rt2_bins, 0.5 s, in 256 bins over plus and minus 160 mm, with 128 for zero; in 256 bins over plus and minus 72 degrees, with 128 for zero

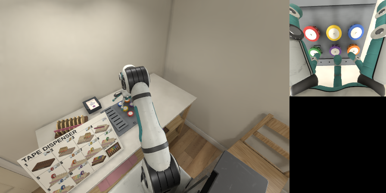R 648 -251 869, 0 3 -100, 55 -83 -2, 91, tips 0 -112 131, 112 -37 129, 24 33 146, 4 -6 109, -66 -21 153. Base. Camera 5 129 1599, 54 -50 -68, -67 -74 0

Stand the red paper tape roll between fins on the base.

0 96 147 130 130 128 110 95 128 125 126 128 128 128 128 128 129 130 125 124 133 130 128 128 128 128
